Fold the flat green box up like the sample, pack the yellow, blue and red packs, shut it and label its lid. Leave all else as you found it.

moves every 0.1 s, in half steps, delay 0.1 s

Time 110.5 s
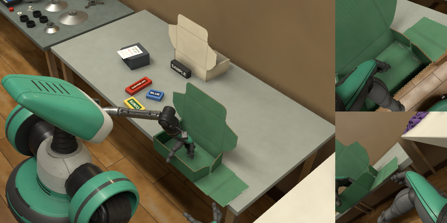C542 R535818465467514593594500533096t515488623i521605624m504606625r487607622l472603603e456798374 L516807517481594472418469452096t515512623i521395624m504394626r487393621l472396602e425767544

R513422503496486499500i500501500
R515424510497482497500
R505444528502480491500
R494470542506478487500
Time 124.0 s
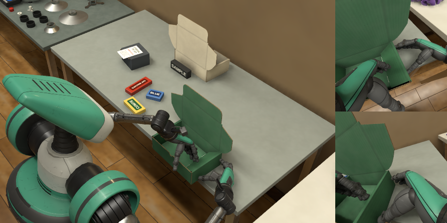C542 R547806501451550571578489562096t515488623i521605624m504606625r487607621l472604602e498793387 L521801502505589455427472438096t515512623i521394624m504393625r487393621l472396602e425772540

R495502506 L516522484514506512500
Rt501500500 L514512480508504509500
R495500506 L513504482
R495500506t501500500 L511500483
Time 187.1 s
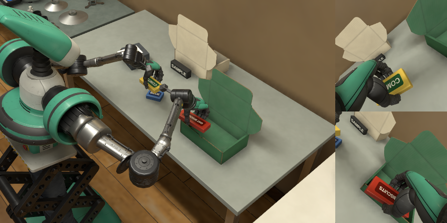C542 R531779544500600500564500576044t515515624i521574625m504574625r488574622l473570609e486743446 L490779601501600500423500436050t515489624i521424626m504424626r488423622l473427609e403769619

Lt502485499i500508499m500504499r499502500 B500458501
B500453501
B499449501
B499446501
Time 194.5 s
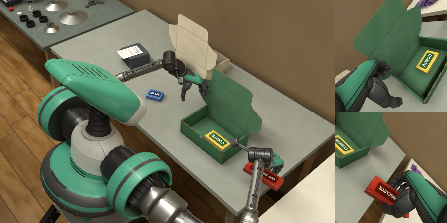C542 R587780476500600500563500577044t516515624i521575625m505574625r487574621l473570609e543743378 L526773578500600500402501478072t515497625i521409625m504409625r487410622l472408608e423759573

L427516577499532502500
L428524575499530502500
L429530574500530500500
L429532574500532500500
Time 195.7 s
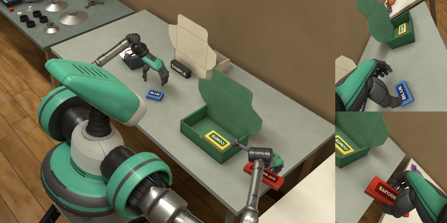C542 R587779476500600500563500577044t515515624i521575625m504575625r487575621l473570609e543743378 L487788618501600499407501536072t515497625i521409625m504409625r487410622l472408608e408756574

L500500500502500501500
hold
L500506500t500506500i500495500m500495500r500494500l500495498
L499518502t500511500i500489500m500489500r500489500l500492496
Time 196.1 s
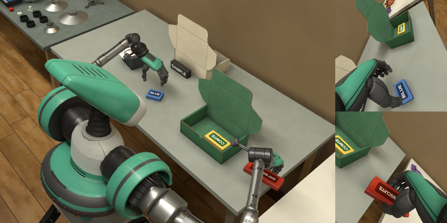C542 R587779476500600500563500577044t515515624i521575625m504575625r487575621l473570609e543743378 L487788618500600500407500536073t515497625i521409625m504409625r487409622l472408608e408756574

L499534502t500514498i500486499m500485500r500488500l500489495
L496548502t500510498r500491500
L496558502r500494499
L496560502l499496498
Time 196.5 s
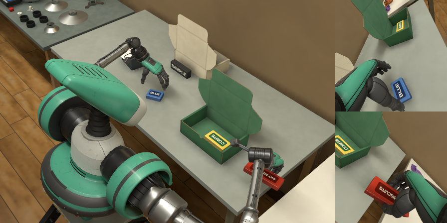C542 R587780476500600500563500577044t515515624i521575625m504575625r487575621l473570609e543743378 L486796619500600500407500536096t515511623i521395624m504394625r487396622l473398604e407760573

L499552502e497510495
Rt502514498m499495499 L499540502r500499500
L499530502
L498532499
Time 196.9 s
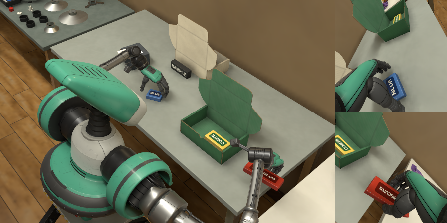C542 R587780476500600500563500577044t516515624i521575625m504575625r487575621l473570609e543743378 L486807619500600500407500536096t515512623i521394624m504394625r487393621l472395602e408762572

L498526499
L500512500
hold
hold
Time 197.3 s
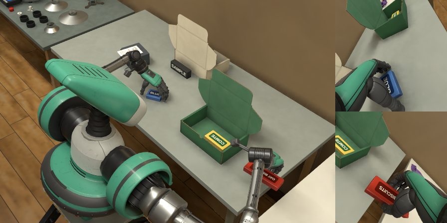C542 R587779476500600500563500577044t516515624i521575625m503574625r487574621l473570609e543743378 L486811619500600500407500536096t515512623i521394624m504394625r487393621l472395602e408763571

Rt499514498
hold
hold
hold
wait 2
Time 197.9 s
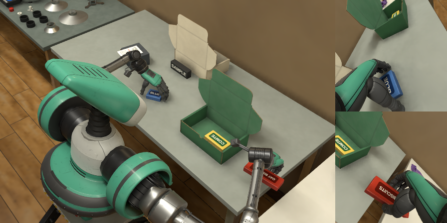C542 R587779476500600500563500577044t516515624i521575625m503574625r487574621l473570609e543743378 L486811619500600500407500536096t515512623i521394624m504394625r487393621l472395602e408763571

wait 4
Lt500490501i500509501m500505500r500506500l500504502
hold
Lt500491501m500506500r500505500
Lt500493500i500505500m500506500r500506500
Lt500493500i500506500m500506500r500506500
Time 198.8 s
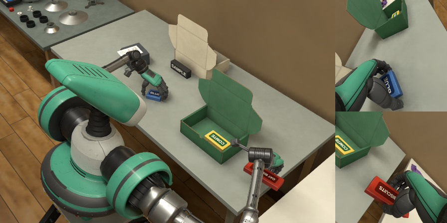C542 R587779476500600500563500577044t516515624i521575625m503574625r487574621l473570609e543743378 L486811619500600500407500536084t515501624i521404625m504400625r487400621l472399604e408763571

Lt500493500m500506500r500506500
Lt500493500i500506500m500505500r500506500l500496498
Lt500497500i500501500m500505500r500506500
Lm500505500r500506500
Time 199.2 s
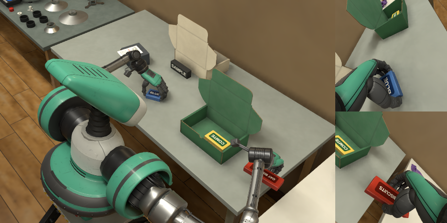C542 R587779476500600500563500577044t516515624i521575625m503574625r487574621l473570609e543743378 L486811619500600500407500536073t515496624i521409625m504407625r487408621l472396602e408763571

Lm500505500r500501500
Lt499496500i500502500m501500500r500501500
Lt499490500i500505500m500501500r500501500
Lt500485500i500507500m500502500r500502500l500501500
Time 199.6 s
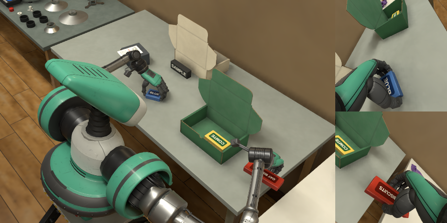C542 R587779476500600500563500577044t516515624i521575625m503574625r487574621l473570609e543743378 L486811619500600500407500536072t515496624i521409625m504409625r487409621l472395602e408763571

Rt498514498m501496499 Lt500484500i500508501m500503500
Lt501484500i500508501m500504500
Lm500505500r500503500
Lt500485500i500509500l501517507
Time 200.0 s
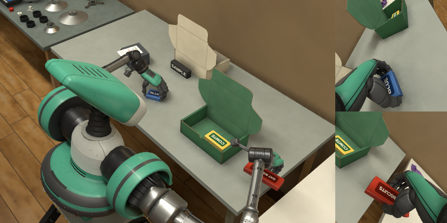C542 R587779476500600500563500577044t515515624i521575625m504575625r487575621l473570609e543743378 L486811619500600500407500536071t516494624i521409625m504409625r487409621l472396602e408763571

hold
L498492499
Rt501513498m500495499 L498474499
L500452500
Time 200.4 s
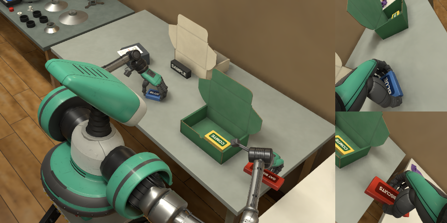C542 R587780476500600500563500577044t515515624i521575625m504575625r487575621l473570609e543743378 L486809619500600500407500536070t516495624i521410625m504409625r487409621l473413609e408762572

L500430500
L501416498500498500500
L504408493500496500500
L511414483500492500500
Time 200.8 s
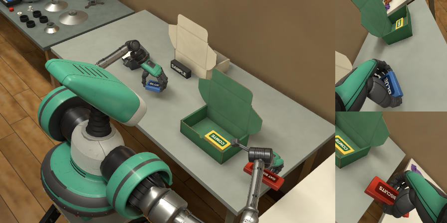C542 R587779476500600500563500577044t515515624i521575625m504575625r487575621l473570609e543743378 L487792619500600500406500535071t515495624i521410625m504409625r487409621l473413609e407757574

L520428470500486500500
L532442456500478500500
L545458441500472500500
L551468431500468500500e490496499
